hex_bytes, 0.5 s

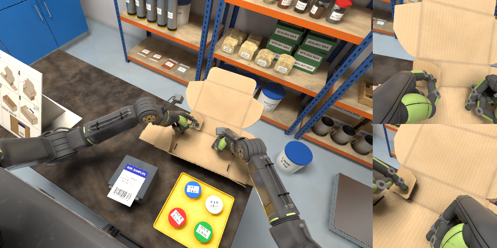R 162 692 404, -44 90 5, 30 9 95, 0, tips 21 44 80, 19 39 120, 6 44 74, -10 40 66, -22 39 60. L 70 652 427, 63 67 -39, -21 -35 -92, 0, tips 32 -78 94, 29 -108 122, 5 -40 64, -10 -37 59, -22 -37 54. Base. Camera 702, 6 81 59, 100 -7 0

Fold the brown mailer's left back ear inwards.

800800800800800800FFF8008008008027EA7F980080080080080080080080080070591C5C380A8017FFFFF8008008007FD7EE7F9800800800800800800800800800800800800
